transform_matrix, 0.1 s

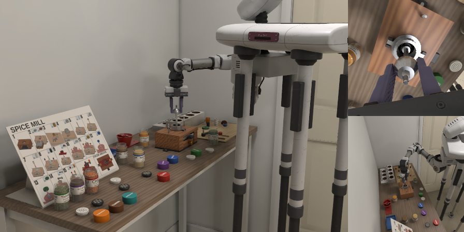R 588 110 181, 0 0 -100, -53 -85 0, 35. Base. Camera -942 1361 620, 76 -61 -23, -63 -78 0
matrix: 0.847 -0.532 -0.004 0.588 -0.532 -0.847 -0.003 0.110 -0.001 0.005 -1.000 0.181; gripper: 0.035
base: 0.000 0.000 0.000

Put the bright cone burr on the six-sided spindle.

matrix: 0.847 -0.531 -0.003 0.587 -0.531 -0.847 -0.003 0.110 -0.002 0.004 -1.000 0.154; gripper: 0.000
